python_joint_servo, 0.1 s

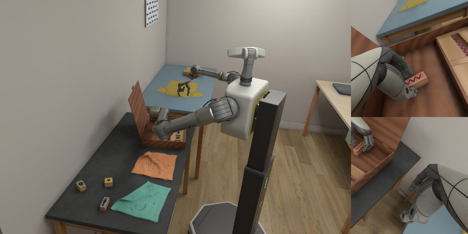R joints 43 63 -33 79 88 -67 -17, 696 -457 194, -14 5 -99, 83 55 -9, 34, tips 13 16 134, 16 85 135, 7 47 80, -11 43 71. L joints 56 16 -65 71 55 -46 20, 691 -94 41, -13 -12 -98, -70 72 0, 27, tips 15 -31 134, 25 -74 135, 7 -75 135, -11 -75 131. Torso joints 781. Base. Camera -367 1445 1118, 45 -76 -46, -85 -53 4
right.servo_j([0.755, 1.108, -0.576, 1.386, 1.543, -1.176, -0.296])
right.gripper.move(0.034)
right.move_thumb(0.013, 0.016, 0.134)
right.move_index(0.016, 0.085, 0.135)
right.move_middle(0.007, 0.047, 0.080)
right.move_ring(-0.011, 0.043, 0.071)
left.servo_j([0.970, 0.284, -1.133, 1.247, 0.961, -0.801, 0.348])
left.gripper.move(0.027)
left.move_thumb(0.015, -0.031, 0.134)
left.move_index(0.025, -0.074, 0.135)
left.move_middle(0.007, -0.075, 0.135)
left.move_ring(-0.011, -0.075, 0.131)
torso.move(0.781)
base.move(0.000, 0.000, 0.000)

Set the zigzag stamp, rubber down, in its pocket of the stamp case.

right.move_thumb(0.012, 0.016, 0.134)
right.move_index(0.017, 0.085, 0.135)
right.move_middle(0.007, 0.047, 0.081)
right.move_ring(-0.011, 0.043, 0.072)
left.servo_j([0.967, 0.282, -1.134, 1.244, 0.955, -0.797, 0.349])
left.gripper.move(0.032)
left.move_thumb(0.015, -0.027, 0.134)
left.move_index(0.025, -0.075, 0.135)
left.move_middle(0.007, -0.075, 0.136)
